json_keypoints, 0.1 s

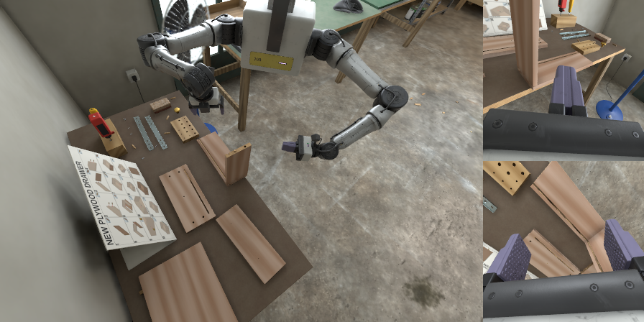R 503 -197 1087, -28 2 -96, -19 98 7, 94. L 515 124 961, 7 -100 0, -100 -7 0, 0. Base. Camera 1087 9 1700, -53 -6 -85, -18 98 5
{"right": {"points": [536.2, -199.3, 1202.3, 513.6, -252.8, 1082.8, 492.1, -141.3, 1091.2]}, "left": {"points": [506.0, 243.3, 961.3, 504.7, 122.9, 960.9, 524.6, 124.3, 960.9]}, "base": [0.0, 0.0, 0.000]}

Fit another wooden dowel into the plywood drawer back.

{"right": {"points": [542.9, -199.8, 1198.3, 506.2, -250.9, 1081.4, 483.3, -140.4, 1095.6]}, "left": {"points": [505.8, 243.5, 961.6, 504.5, 123.1, 961.2, 524.4, 124.6, 961.2]}, "base": [0.0, -0.1, 0.000]}
